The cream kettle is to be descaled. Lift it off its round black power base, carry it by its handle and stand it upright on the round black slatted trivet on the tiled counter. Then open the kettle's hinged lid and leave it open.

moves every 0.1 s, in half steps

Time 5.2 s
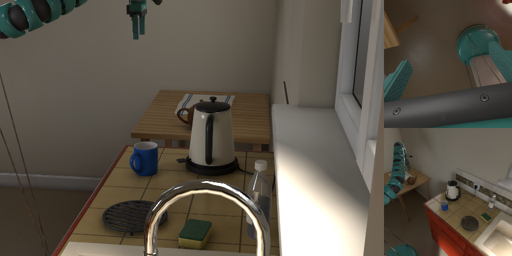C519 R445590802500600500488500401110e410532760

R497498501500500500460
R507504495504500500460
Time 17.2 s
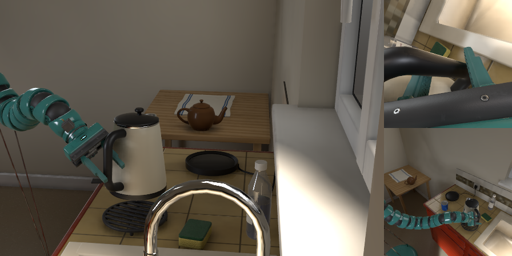C519 R449638565569554452428546448045e373622640

R488558494508502493500
R490554502
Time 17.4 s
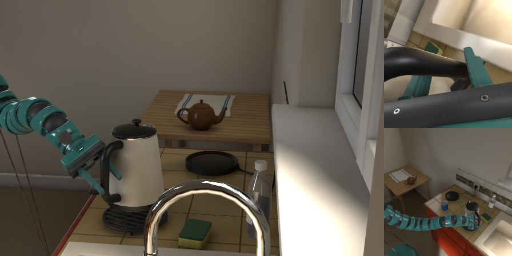C519 R448645563569553451428546448045e371625639

R494542504
R494532504
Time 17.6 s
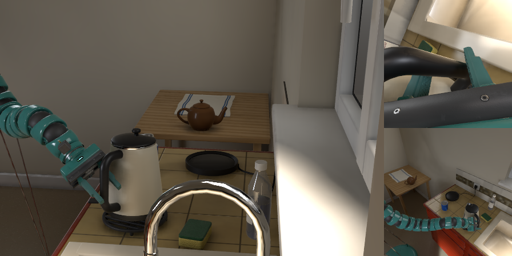C519 R447651563569553451428546448045e370628640

R495524504
R497514505
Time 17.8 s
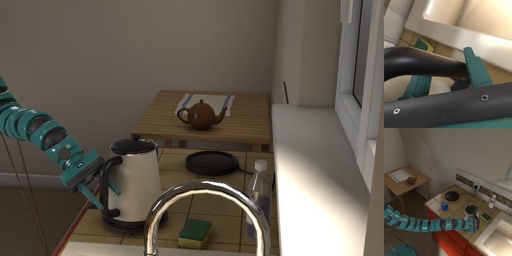C519 R447654563570553451428547448045e369629639

R496506507
R496500507506498496504
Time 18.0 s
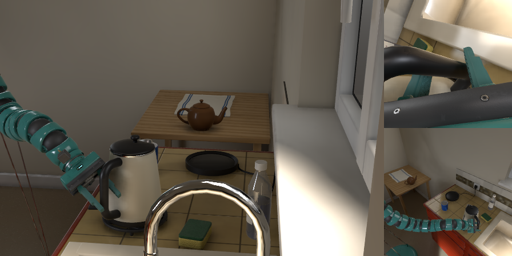C519 R447655563570553452428548449045e369629639

hold
hold
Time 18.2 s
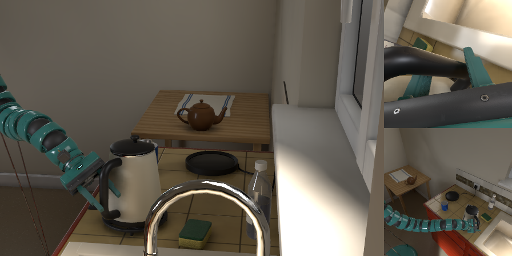C519 R447655563570553452428548449045e369629639

hold
hold
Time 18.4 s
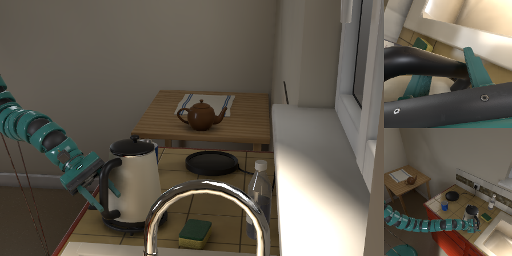C519 R447655563570553452429548449044e369629639

hold
R496492503504500497500
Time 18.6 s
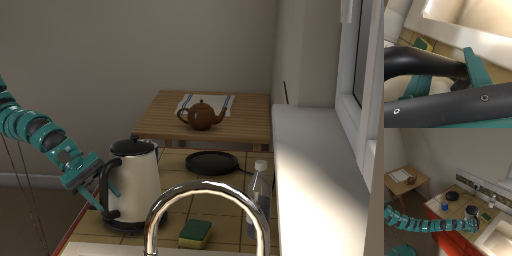C519 R447655563570553452429548449044e369629639

hold
hold
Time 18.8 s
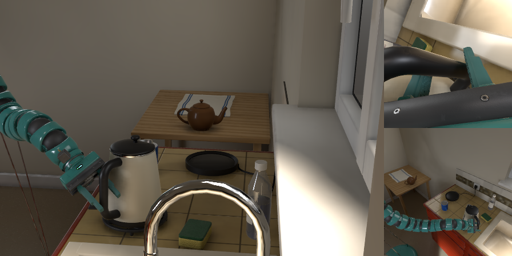C519 R447655563569554452428547449044e370629639

hold
hold
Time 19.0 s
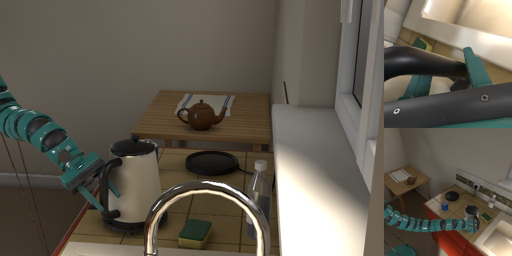C519 R447655563569554452428547449044e369629639

R495492504504500497500
hold
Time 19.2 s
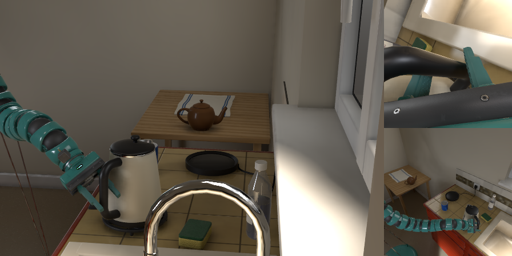C519 R447655563569554452428546449044e370629639

hold
R500492504505500496504
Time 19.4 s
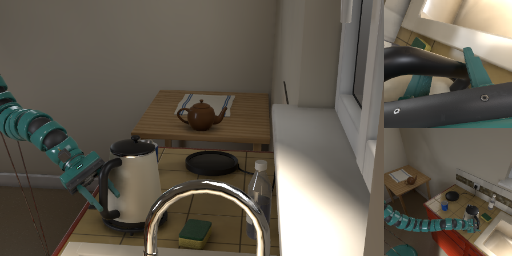C519 R447655563568554451427546449044e370629639

R501496503501500498522
hold
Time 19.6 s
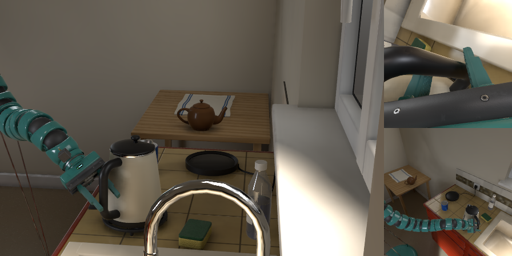C519 R447655563568554451427545448043e370629639

hold
R500498504505498496500
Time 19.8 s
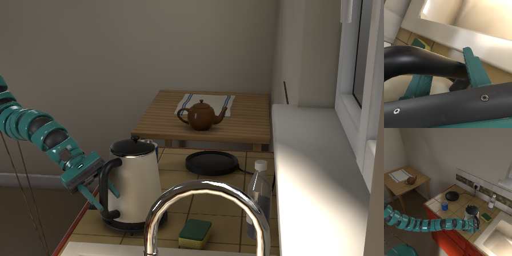C519 R447655563568554450427544448043e370629639

hold
R496500503
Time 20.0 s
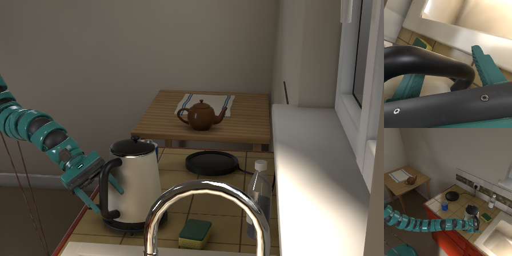C519 R447655563569554451428546448066e370629639

R496498503
hold
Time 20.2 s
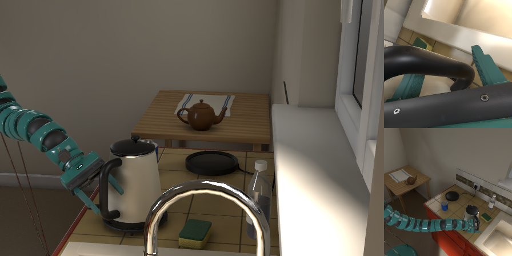C519 R447655563569554452428546448066e370629639

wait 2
R496496503
R488494510502500496500
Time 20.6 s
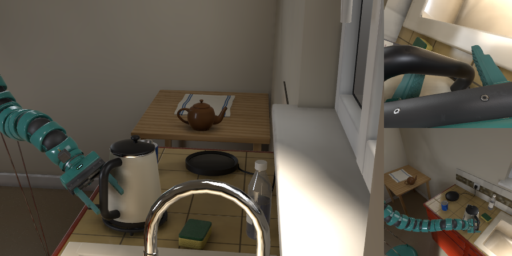C519 R447655563569554452428547448066e369629639

R475492519
R452480532
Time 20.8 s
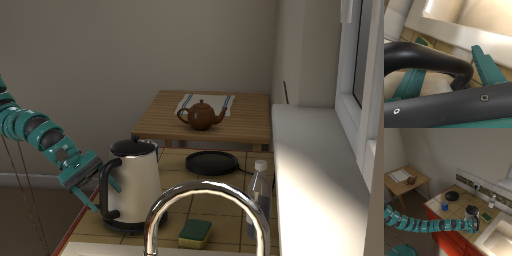C519 R445654564570553452429548449066e368630640

R434464545498498499500
R434440550492494503500
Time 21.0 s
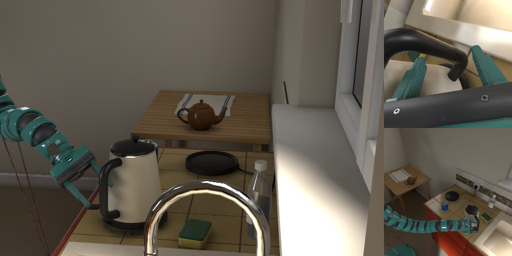C519 R438650569570552452429548448066e364632645

R443428550487488509500
R462414544480482512500
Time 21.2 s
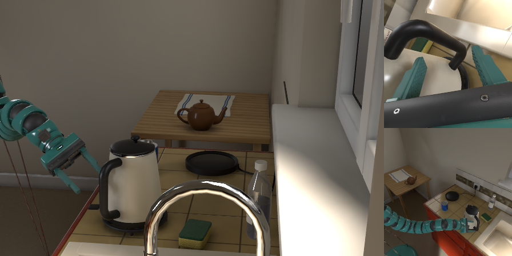C519 R432643574571552452430544444066e361633649

R479414541475478514500
R497414546472478515500
